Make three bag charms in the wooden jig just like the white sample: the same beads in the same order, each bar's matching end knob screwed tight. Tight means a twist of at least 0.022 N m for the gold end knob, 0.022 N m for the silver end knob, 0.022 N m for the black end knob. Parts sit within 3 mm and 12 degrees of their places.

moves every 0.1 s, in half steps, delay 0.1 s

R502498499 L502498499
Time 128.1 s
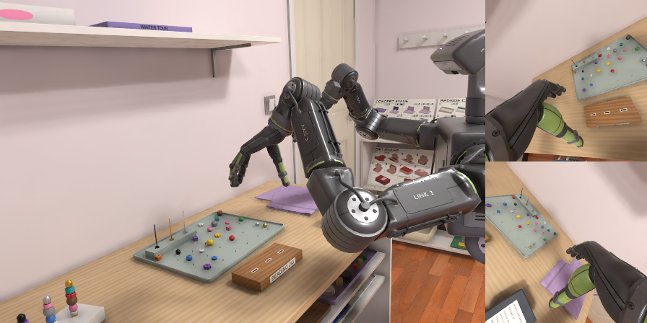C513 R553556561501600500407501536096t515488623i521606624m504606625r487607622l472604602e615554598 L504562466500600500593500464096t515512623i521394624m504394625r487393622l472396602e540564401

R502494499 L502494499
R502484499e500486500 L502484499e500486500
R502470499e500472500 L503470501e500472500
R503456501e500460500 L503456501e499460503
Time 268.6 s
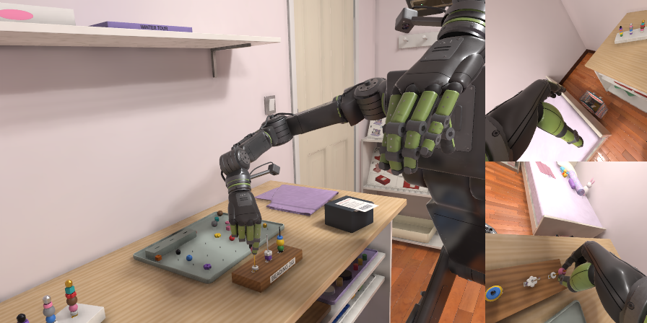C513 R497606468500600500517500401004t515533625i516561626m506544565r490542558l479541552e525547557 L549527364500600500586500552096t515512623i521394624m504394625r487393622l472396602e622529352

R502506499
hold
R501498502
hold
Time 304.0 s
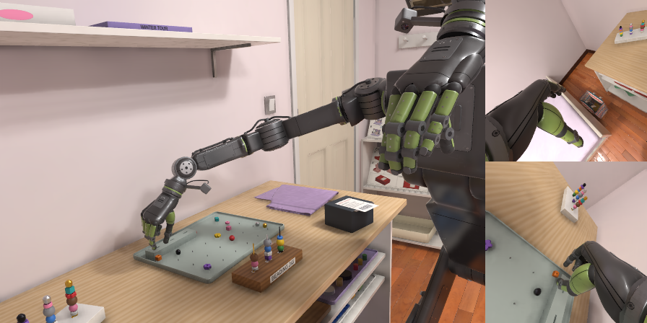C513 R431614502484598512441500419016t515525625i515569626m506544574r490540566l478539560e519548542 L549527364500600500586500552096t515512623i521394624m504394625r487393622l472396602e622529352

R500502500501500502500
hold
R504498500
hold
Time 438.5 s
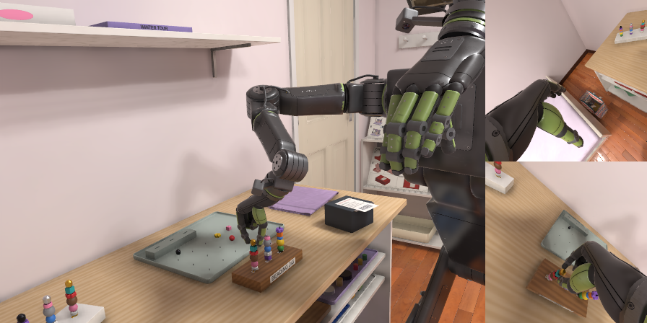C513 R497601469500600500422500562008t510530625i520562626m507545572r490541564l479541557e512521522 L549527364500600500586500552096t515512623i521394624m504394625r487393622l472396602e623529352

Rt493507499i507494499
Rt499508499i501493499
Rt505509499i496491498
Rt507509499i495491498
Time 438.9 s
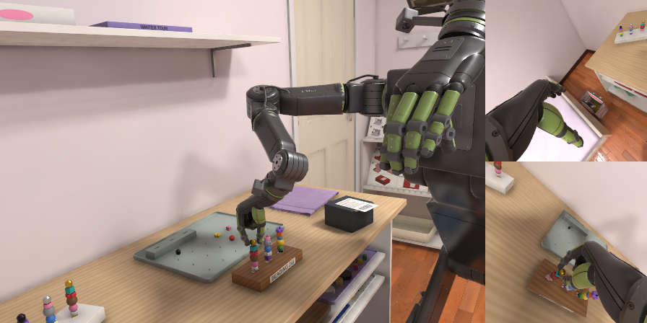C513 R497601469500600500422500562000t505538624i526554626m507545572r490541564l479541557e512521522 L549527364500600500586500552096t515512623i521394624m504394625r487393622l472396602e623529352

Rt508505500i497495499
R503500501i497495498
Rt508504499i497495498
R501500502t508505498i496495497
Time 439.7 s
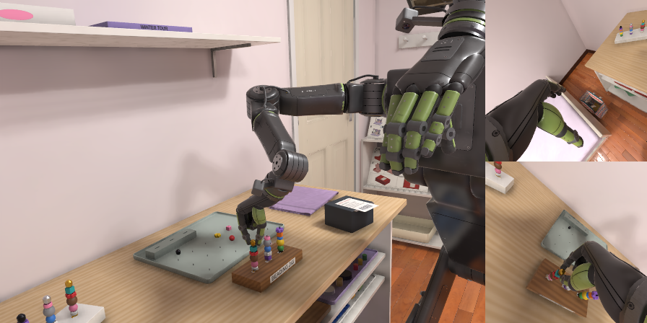C513 R497601469500600500422500562001t513535625i518557626m507545572r490541564l479541557e512521522 L549527364500600500586500552096t515512623i521394624m504394625r487393622l472396602e623529352

Rt505508498
Rt502498500i499502500
Rt501495500i499505500
Ri499505500
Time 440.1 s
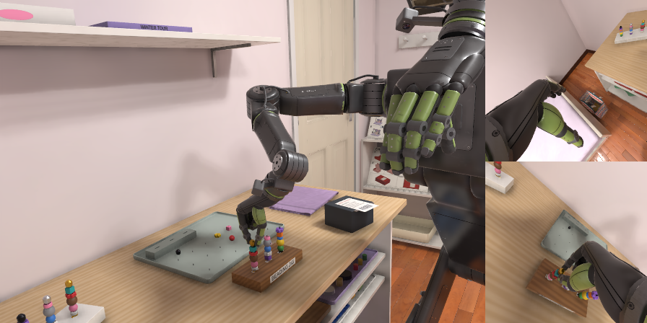C513 R497601469500600500422500562004t516532625i516559626m507545572r490541564l479541557e512521522 L549527364500600500586500552096t515512623i521394624m504394625r487393622l472396602e623529352

Rt496497500i503503500
Rt491501500i508500500
Rt488504500i511496500
Rt490506500i510495500
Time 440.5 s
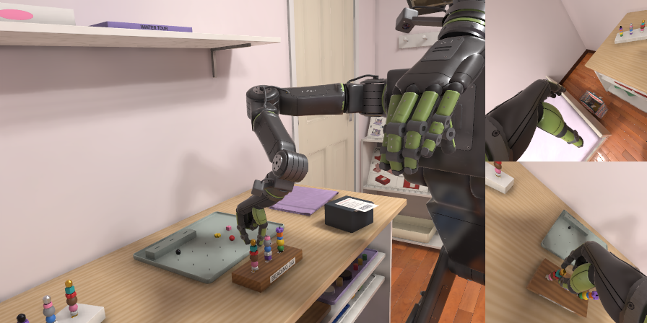C513 R497601469500600500422500562007t508531625i523561626m507545572r490541564l479541557e512521522 L549527364500600500586500552096t515512623i521394624m504394625r487393622l472396602e623529352

Rt496507499i503494499
Rt503508499i497492498
Rt508509499i495490498
Rt508505500i496494499
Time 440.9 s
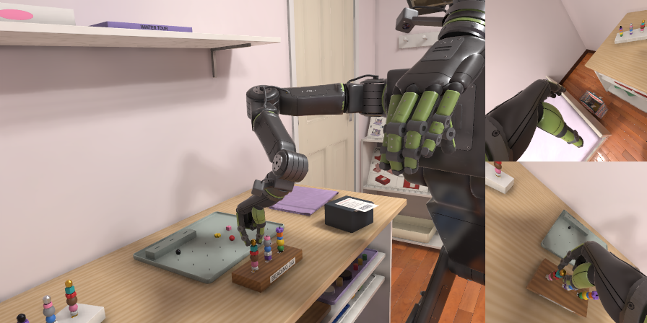C513 R497601469500600500422500562000t505538624i525554626m507545572r490541564l479541557e512521522 L549527364500600500586500552096t515512623i521394624m504394625r487393622l472396602e623529352

hold
Rt507504499i497495498
Rt508505498i497495497
Ri496495497
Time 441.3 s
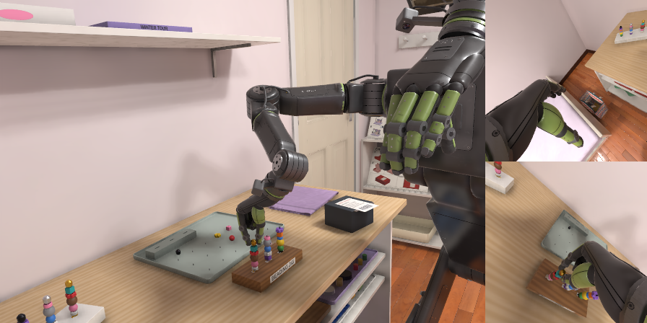C513 R497601469499600500422500562000t508536625i523555626m507545572r490541564l479541557e512521522 L549527364500600500586500552096t515512623i521394624m504394625r487393622l472396602e623529352

Rt508506498i496495497
Rt508507498i496494498
Rt509508498i497493498
hold
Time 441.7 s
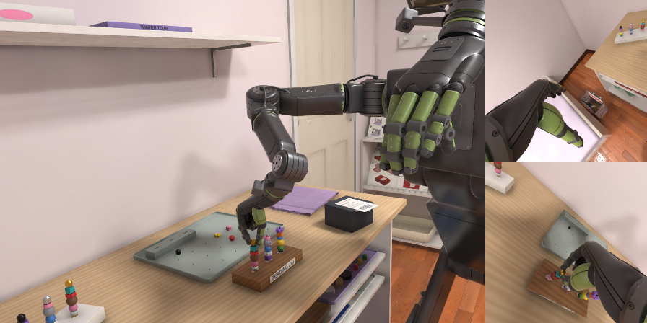C513 R497601469500600500422500562001t511535625i517557626m507545572r490541564l479541557e512521522 L549527364500600500586500552096t515512623i521394624m504394625r487393622l472396602e623529352

Rt505507498
Rt503502499i500497499
Rt502496500i500504500
Rt502494500i499506500
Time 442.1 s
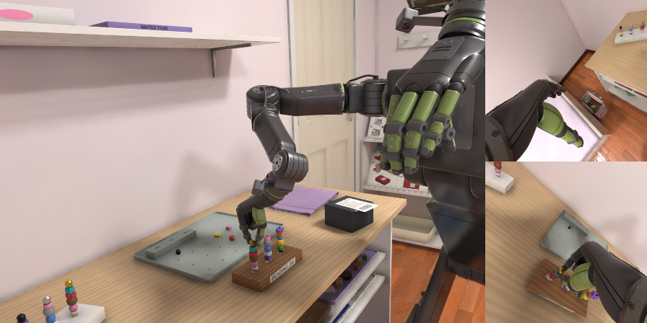C513 R497601469500600500422500562002t515534625i516557626m507545572r490541564l479541557e512521522 L549527364500600500586500552096t515512623i521394624m504394625r487393622l472396602e623529352

hold
Rt500497500
Ri500501500
Rt499500500
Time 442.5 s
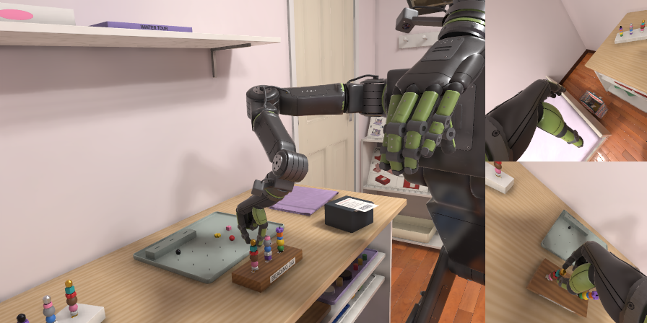C513 R497601469500600500422500562009t516530625i515562626m507544573r490541565l479540558e512521522 L549527364500600500586500552096t515512623i521394624m504394625r487393622l472396602e623529352

Rt500501500
Rt500501500i500501500m500499501r500500502l500499501
Rt500501500
Rt500499500i500503500m500500501
R501492502t499498500m500500501r500499501l500500501
R501484502l500500501
R503476512499508498500
R504474526499516498500l500499501
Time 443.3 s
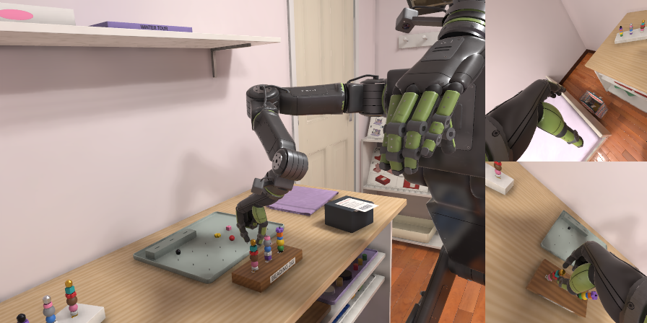C513 R497599469500600500422500563011t515528625i515565626m507544574r490540566l479540559e512520523 L549527364500600500586500552096t515512623i521394624m504394625r487393622l472396602e623529352

R506482551500528500500
R507494578500540500500
R509506603500544500500
R511514621502544499500
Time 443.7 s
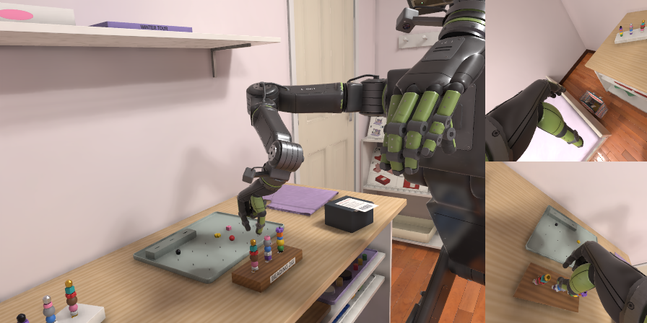C513 R498596481500600500439500579012t515528625i515565626m507544574r490540566l478539560e513520534 L549527364500600500586500552096t515512623i521394624m504394625r487393622l472396602e623529352

R512520630502544499500
R512524630500544500500
R512526630500546500500
R512526627502546499500
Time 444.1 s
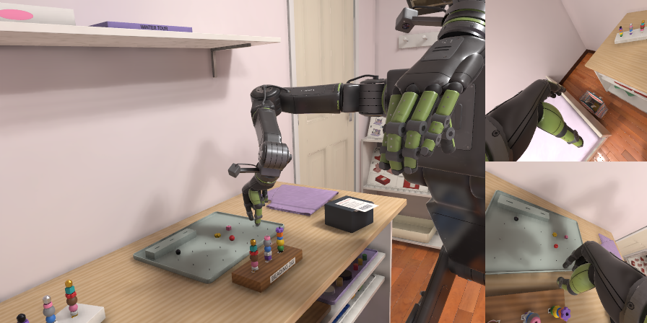C513 R500601509500600500467500595012t515528625i515565626m507544574r490540566l478539560e520523555 L549527365500600500586500552096t515512623i521394624m504394625r487393622l472396602e623529352

R512526627502544499500
R511528626500544500500
R511528614500544500500
R509528596502544499500
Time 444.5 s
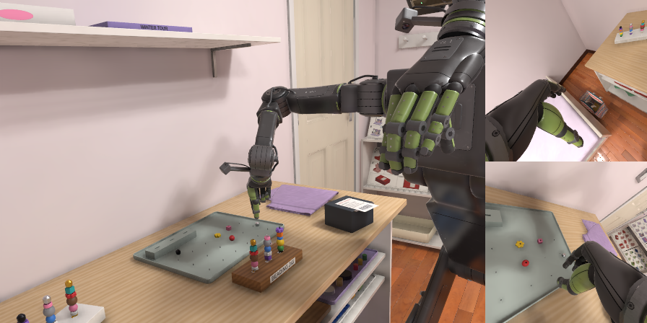C513 R502607536500600500501500600012t515528625i515565626m507544574r490540566l478539560e531525573 L549527365500600500586500552096t515512623i521394624m504394625r487393622l472396602e623529352

R507524574502540499500
R506522553500536500500
R504518533501528502500
R504514517501520502500
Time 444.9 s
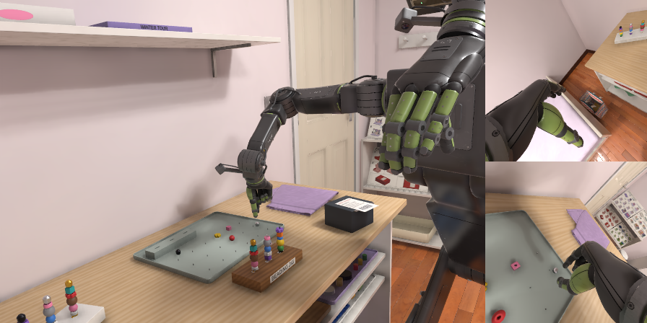C513 R503614552501600500531500595012t515528625i515565626m507544574r490540566l478539560e535526577 L549527365500600500586500552096t515512623i521394624m504394625r487393622l472396602e623529352

R504508507500510500500
R503502501500504500500
hold
hold
